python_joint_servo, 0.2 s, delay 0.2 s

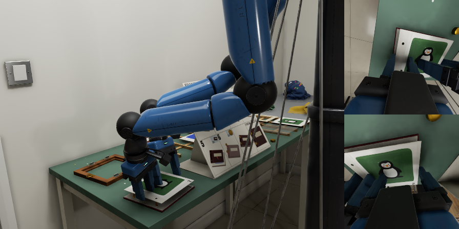R joints -48 23 52 16 -83 44, 329 152 41, -29 8 -95, 0 -100 -8, 91. L joints 24 -15 97 15 -83 -25, 331 262 39, 10 -25 -96, 0 -97 25, 35. Torso joints 830. Base. Camera -201 824 433, 58 -78 -21, -81 -59 -5
right.servo_j([-0.839, 0.393, 0.912, 0.275, -1.452, 0.773])
right.gripper.move(0.091)
left.servo_j([0.414, -0.264, 1.697, 0.270, -1.450, -0.440])
left.gripper.move(0.035)
torso.move(0.830)
base.move(0.000, 0.000, 0.000)

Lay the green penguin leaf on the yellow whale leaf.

right.servo_j([-0.840, 0.424, 0.825, 0.287, -1.384, 0.754])
right.gripper.move(0.089)
left.servo_j([0.418, -0.252, 1.646, 0.281, -1.417, -0.454])
left.gripper.move(0.033)
